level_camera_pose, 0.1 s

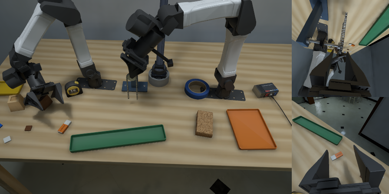R -343 606 522, 50 48 -73, -70 -28 -66, 75. L -49 545 628, -63 77 2, -2 1 -100, 38. Camera 729, 0 74 68, 100 0 0
R414652380550548427430472434075 L488636407437577502498501400038

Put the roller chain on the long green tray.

L488637407436577502498501400031
